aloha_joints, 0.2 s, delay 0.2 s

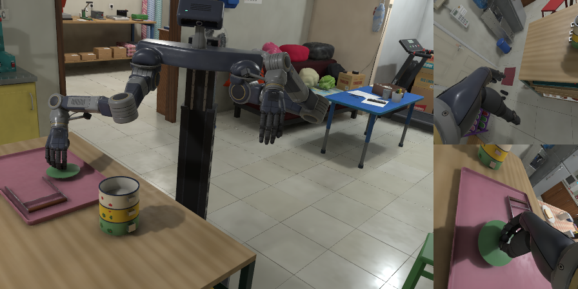R joints 2 81 101 100 -48 -101 -123, 394 -431 50, 0 0 -100, 94 34 0, 15, tips 15 31 124, 22 62 126, 3 62 125, -13 57 122, -28 59 109. L joints 65 90 -50 102 77 -98 31, 478 302 314, 0 0 -100, -100 0 0, 96, tips 15 12 123, 21 -106 124, 4 -106 125, -13 -107 122, -28 -104 102. Torso joints 569. Base. Camera 1684 264 748, -92 -8 -38, -13 99 9
[1.126, 1.579, -0.881, 1.774, 1.339, -1.710, 0.544, 1.00, 0.015, 0.012, 0.123, 0.021, -0.106, 0.124, 0.004, -0.106, 0.125, -0.013, -0.107, 0.122, -0.028, -0.104, 0.102, 0.031, 1.408, 1.771, 1.740, -0.834, -1.763, -2.145, 0.16, 0.015, 0.031, 0.124, 0.022, 0.062, 0.126, 0.003, 0.062, 0.125, -0.013, 0.057, 0.122, -0.028, 0.059, 0.109, 0.569, 0.000, 0.000, 0.000]

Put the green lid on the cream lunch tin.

[1.127, 1.577, -0.883, 1.776, 1.338, -1.709, 0.544, 1.00, 0.015, 0.012, 0.123, 0.021, -0.106, 0.124, 0.004, -0.106, 0.125, -0.013, -0.107, 0.122, -0.028, -0.104, 0.102, -0.174, 1.525, 1.686, 1.815, -0.908, -1.735, -1.976, 0.01, 0.017, 0.050, 0.117, 0.021, 0.049, 0.121, 0.004, 0.056, 0.123, -0.013, 0.058, 0.122, -0.028, 0.059, 0.109, 0.570, 0.000, 0.000, 0.000]
